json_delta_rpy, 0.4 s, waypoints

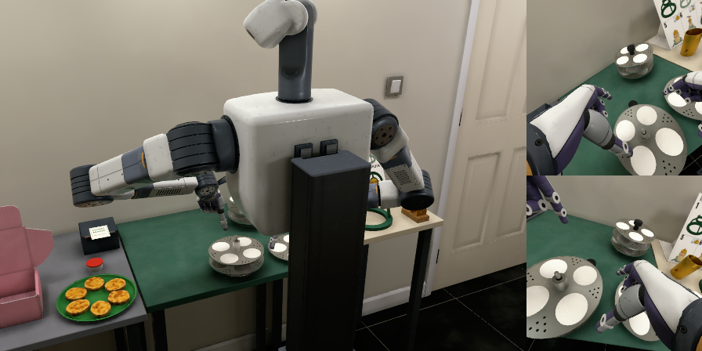R 426 -119 96, 8 37 -93, 98 -20 1, 72, tips 15 -13 123, 15 106 124, 6 44 74, -10 40 66, -21 39 60. L 470 25 173, -4 -26 -97, -98 18 0, 72, tips 15 13 123, 15 -105 123, 6 -44 74, -10 -40 66, -22 -39 59. Base. Camera -887 499 937, 84 -38 -39, -41 -91 1

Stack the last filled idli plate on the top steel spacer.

{"right": {"position": {"x": -5.9, "y": -79.9, "z": -9.0}, "rotation": {"roll": -3.1, "pitch": 0.5, "yaw": -7.2}, "thumb": {"thumb_x": 0.0, "thumb_y": 0.7, "thumb_z": 0.3}, "index": {"index_x": 0.0, "index_y": 0.0, "index_z": 0.2}, "middle": {"middle_x": 0.0, "middle_y": 0.0, "middle_z": 0.1}, "ring": {"ring_x": -0.1, "ring_y": 0.3, "ring_z": -0.6}, "little": {"little_x": 0.5, "little_y": 0.1, "little_z": -0.9}}, "left": {"position": {"x": 16.1, "y": -96.6, "z": -5.9}, "rotation": {"roll": -0.4, "pitch": -0.2, "yaw": -10.9}, "thumb": {"thumb_x": 0.0, "thumb_y": -0.2, "thumb_z": 0.1}, "index": {"index_x": 0.1, "index_y": -0.1, "index_z": 0.3}, "middle": {"middle_x": 0.0, "middle_y": 0.1, "middle_z": -0.4}, "ring": {"ring_x": -0.1, "ring_y": 0.1, "ring_z": 0.0}, "little": {"little_x": 0.7, "little_y": -0.3, "little_z": -0.8}}, "base": {"forward": 0.0, "left": -0.4, "turn_left": 0.0}}
